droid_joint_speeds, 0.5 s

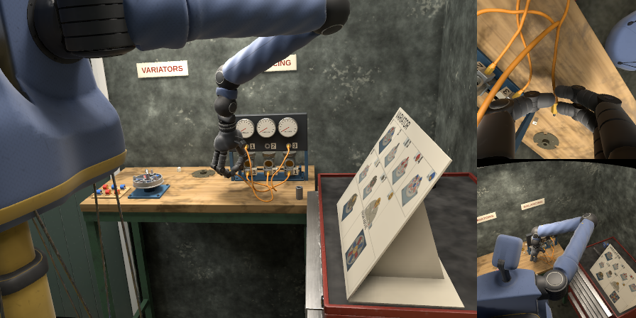R joints 92 36 -117 111 -58 -15 6, 707 -138 70, 16 8 -98, -90 41 -11, 0, tips 0 -14 158, 15 6 160, -15 11 160. Torso joints 865. Base. Camera -548 -873 579, 83 47 -30, 47 -88 -7

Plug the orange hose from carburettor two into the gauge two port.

[0.18, 0.11, 0.08, 0.25, -0.20, -0.19, 0.79, 1.00, 0.000, 0.007, -0.002, 0.000, -0.003, -0.002, 0.000, -0.005, -0.003, 0.003, 0.000, 0.000, 0.000]
